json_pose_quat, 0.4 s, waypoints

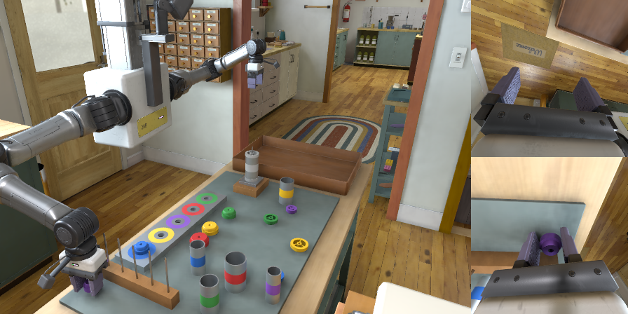R 289 -640 857, 0 0 -100, -100 -10 1, 37. L 345 517 1135, 0 0 -100, 0 -100 0, 94. Base. Camera 878 -1160 1513, -32 86 -40, 93 36 0
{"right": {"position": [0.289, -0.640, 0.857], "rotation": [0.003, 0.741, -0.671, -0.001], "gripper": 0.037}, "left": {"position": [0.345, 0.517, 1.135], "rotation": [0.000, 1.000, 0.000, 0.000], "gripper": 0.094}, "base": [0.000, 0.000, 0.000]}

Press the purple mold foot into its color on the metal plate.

{"right": {"position": [0.289, -0.640, 0.871], "gripper": 0.026}}
